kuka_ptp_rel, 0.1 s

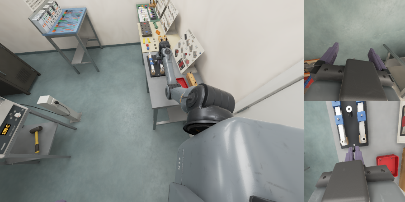R joints 15 34 66 71 -5 -88 0, 272 -854 1029, 14 -31 -94, -91 -41 1, 9. L joints 29 -2 13 75 -32 -106 20, 579 275 968, 0 0 -100, 0 -100 0, 94. Torso joints 557. Base. Head -77 60. Camera 175 -65 1673, 11 -49 -87, -98 -22 0

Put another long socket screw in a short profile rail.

R: PTP_REL {A1 1.73, A2 1.26, A3 -2.84, A4 -2.86, A5 1.05, A6 1.02, A7 1.61}
R: GRIP(0.1)
